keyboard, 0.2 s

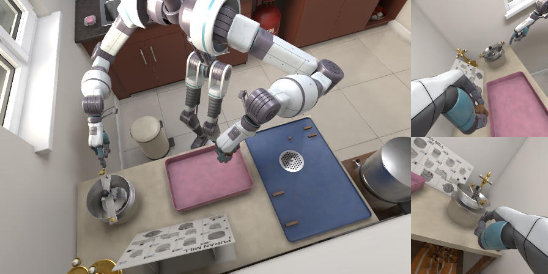R -604 1010 523, -1 97 -26, -5 -26 -96, 0, tips 45 96 117, 40 136 149, 8 50 80. L 18 802 397, 1 100 0, 83 -1 55, 18, tips 21 -36 153, 30 -77 155, 5 -72 154. Base. Camera 1113, -8 86 50, 100 9 0

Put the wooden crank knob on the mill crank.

L> a46 r4 s16 e1 x15
